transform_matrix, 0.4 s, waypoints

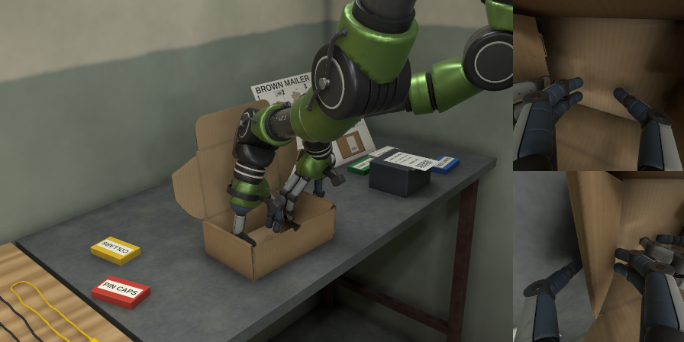R 495 -108 39, 26 26 -93, 13 95 30, 45, tips 0 -32 145, 12 31 147, -12 30 146. L 513 2 29, 2 -32 -95, 22 92 -31, 44, tips 0 31 145, 12 -30 147, -12 -30 147. Base. Camera -101 785 575, 57 -73 -38, -80 -60 -5
right matrix: -0.958 0.127 0.256 0.495 0.196 0.945 0.262 -0.108 -0.209 0.301 -0.930 0.039; gripper: 0.045; thumb: 0.000 -0.032 0.145; index: 0.012 0.031 0.147; middle: -0.012 0.030 0.146
left matrix: -0.976 0.218 0.015 0.513 0.202 0.924 -0.324 0.002 -0.085 -0.313 -0.946 0.029; gripper: 0.044; thumb: 0.000 0.031 0.145; index: 0.012 -0.030 0.147; middle: -0.012 -0.030 0.147
base: 0.000 0.000 0.000

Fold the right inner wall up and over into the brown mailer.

right matrix: -0.966 0.128 0.225 0.495 0.198 0.925 0.326 -0.113 -0.166 0.359 -0.918 0.038; gripper: 0.030; thumb: 0.000 -0.020 0.142; index: 0.012 0.021 0.145; middle: -0.012 0.019 0.144
left matrix: -0.976 0.219 0.011 0.511 0.203 0.920 -0.335 0.002 -0.084 -0.324 -0.942 0.023; gripper: 0.055; thumb: 0.000 0.043 0.147
